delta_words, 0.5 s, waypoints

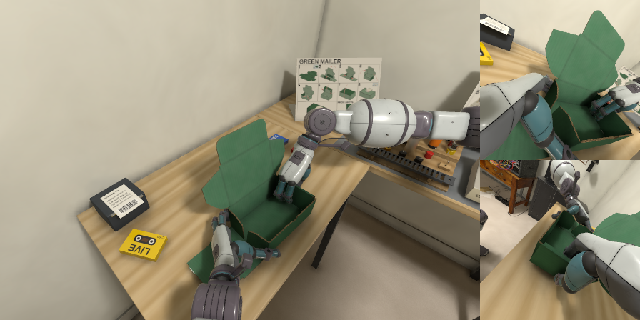R 168 585 521, -1 100 0, -72 -1 -69, 6, tips 22 48 151, 30 74 153, 7 75 153. L 34 579 379, 67 46 59, 68 -5 -73, 119, tips 24 32 141, 30 -149 140, 6 -147 142. Base. Camera 615, 0 64 77, 100 0 0

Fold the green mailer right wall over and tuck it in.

R down 5 ccw 1 close 6t502519493i499488496m500494498 L right 1 down 1 away 1 tipaway 0t501499500i499500500m500500500 B500500500
